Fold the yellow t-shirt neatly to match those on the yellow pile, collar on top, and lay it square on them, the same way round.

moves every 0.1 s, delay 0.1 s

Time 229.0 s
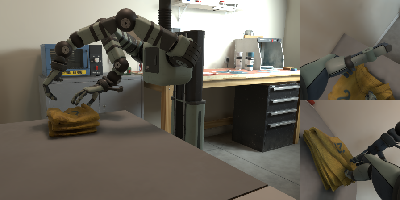C510 R426557522468590471433457439039t515541602i518588604m504597604r489596600e440468572 L398543512528595513586469541042t596508550i518452605m503452605r489452602e474466516

R504495502502500498500
R505494503503500497500
R506494503503500496500
R505494503504501495500
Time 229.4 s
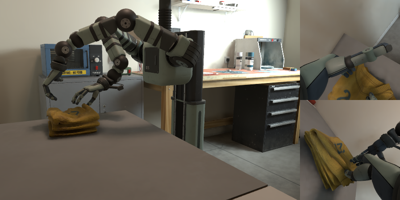C510 R427556522471592474432461438039t515541602i518588604m504597604r489596600e439465574 L398544512528595513586469541042t596508550i518452605m503452605r489452602e474466516

R505494503505501495500
R505493503506501494500
R505493504506502493500
R504493504506503492500
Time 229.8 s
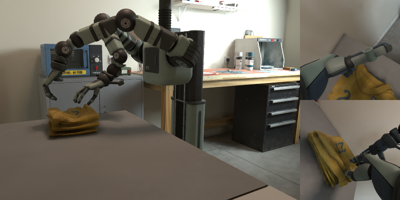C510 R429553524478596481428471436039t515541602i518588604m504597604r489596600e438461579 L398544512528595513586469541042t596508550i518452605m503452605r489452602e474466516

R503494503507503492500
R503495503507503492500
R503495503506503492500
R502496502506503493500
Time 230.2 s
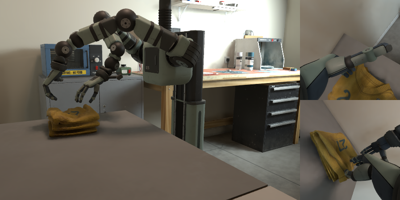C510 R431551525490599492423487438039t515541602i518588604m504597604r489596600e436457585 L398544512528595513586469541042t596508550i518452605m503452605r489452602e474466516

R501496502505503493500
R502497501504503494500
R502498501504503495500
R501498501
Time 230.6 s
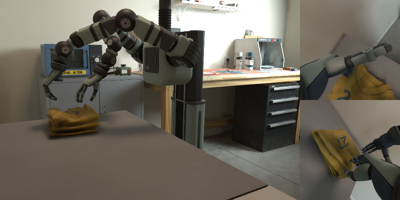C510 R431550526501600500419500441039t515541602i518588604m504597604r489596600e435456587 L398544512528595513586469541042t596508550i518452605m503452605r489452602e474466516

hold
hold
R501500501500500500500
hold
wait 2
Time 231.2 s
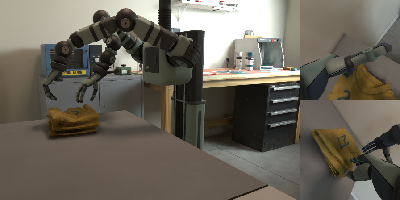C510 R431550527503600502419503442039t515541602i518588604m504597604r489596600e435456588 L398544512528595513586469541042t596508550i518452605m503452605r489452602e474466516

R500500500
hold
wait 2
R501501500
R501503500501500500500
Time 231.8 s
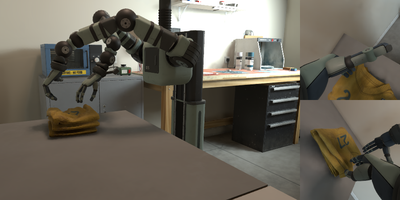C510 R431550527503600502419503442039t515541602i518588604m504597604r489596600e435456588 L398544512528595513586469541042t596508550i518452605m503452605r489452602e474466516

R501504499
R501505499
R502505499500500499500
R502505499501500499500
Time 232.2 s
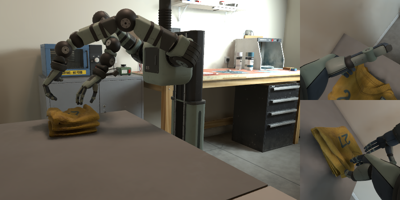C510 R431552526503600503419504442039t515541602i518588604m504597604r489596600e435457586 L398544512528595513586469541042t596508550i518452605m503452605r489452602e474466516

R503505500
R504505502
R506504503
R506502503
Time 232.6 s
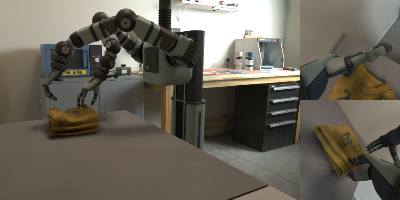C510 R432554526504600504419505442039t515541602i518588604m504597604r489596600e435459585 L398544512528595513586469541042t596508550i518452605m503452605r489452602e474466516

R506501503
R506501503
R506500503
R506500503
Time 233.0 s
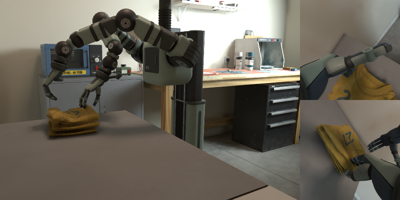C510 R435555528504600504419505442039t515541602i518588604m504597604r489596600e435459584 L398544512528595513586469541042t596508550i518452605m503452605r489452602e474466516

R506500503
R505500503
hold
hold
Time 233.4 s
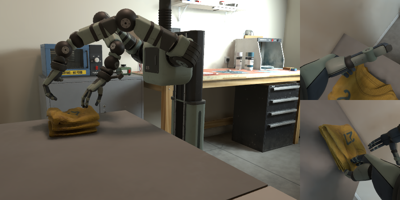C510 R436555529504600504419505442039t515541602i518588604m504597604r489596600e436458583 L398544512528595513586469541042t596508550i518452605m503452605r489452602e474466516

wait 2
R501497500t498469503i500483502m500476501r500477502 L502496500500500501500t484502526i500476500m500480500r500479500
R501495500t498467503i500486501m500478501r500479502 L503492499499500502500t460500545i500474500m500474500r500473500
R501494500t498466502i500494501m500487501r500488501 L505490498499500502500t435496547i500478500m500478500r500476500
R501494501t499477500i500505500m500503500r500504500 L506490498499500502500t436493529i500483499m500482499r501485500
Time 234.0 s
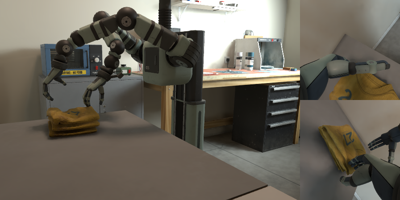C510 R436554528504600504419505442048t513515605i518575605m504577605r489577602e436458584 L399542512526596512586471541066t570510585i518431606m503432606r489431603e475464516

R500493501t499483499i500508500m500509500r500509500 L507490497499500502500t457498511i500487499m500485499r500487499
R500491501t500487498i500507500m500510500r501508500e497499505 L508489496499500503500t481504501i500488498m500485499r500487499
R501491501t500491498i500506500m500508500r501507500 L509489495499500503500t491505499i500492499r500490499
R501491501i500505499r500505500 L511488495499500503500m500495500
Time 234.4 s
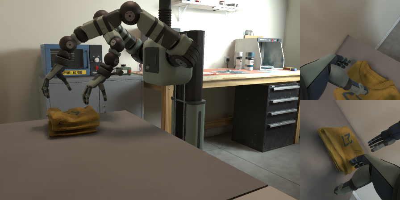C510 R436551529504600504419505442079t512494604i518585605m504586606r490586602e436456586 L401537510523597511587475542080t516509604i518414605m503413605r489413602e479459514

R500489503499501501500i500503499 L513489494498500503500
R499487505 L514490493498500504500
R497486508499500501500 L517490491498500504500
R496485511499500501500t500499500 L521489489498500503500
